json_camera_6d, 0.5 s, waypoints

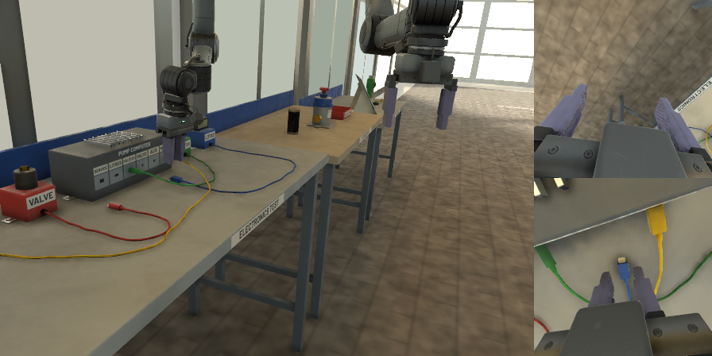R -256 -56 1163, -13 92 37, 51 -26 82, 30. L 283 -109 814, -5 94 32, -100 -4 -2, 94. Base. Camera 404, 5 -94 -32
{"right": {"position": [-0.256, -0.056, 1.163], "rotation": [-0.854, -0.289, 0.433, 0.505, -0.257, 0.824], "gripper": 0.030}, "left": {"position": [0.283, -0.109, 0.814], "rotation": [0.004, 0.325, -0.946, -0.999, -0.044, -0.019], "gripper": 0.094}, "base": [0.000, 0.000, 0.000]}

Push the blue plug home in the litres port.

{"right": {"position": [-0.247, -0.013, 1.171], "rotation": [-0.854, -0.289, 0.433, 0.505, -0.257, 0.824], "gripper": 0.030}, "left": {"position": [0.283, -0.109, 0.814], "rotation": [0.004, 0.325, -0.946, -0.999, -0.043, -0.019], "gripper": 0.094}, "base": [0.000, 0.000, 0.000]}
